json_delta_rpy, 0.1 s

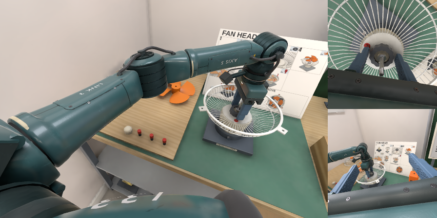R 336 -330 1255, 86 50 -7, 50 -86 8, 110. L 539 -58 983, 0 0 -100, 95 31 0, 58. Base. Head 23 45. Camera 104 32 1345, 66 28 -70, 39 -92 0

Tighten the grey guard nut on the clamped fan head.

{}
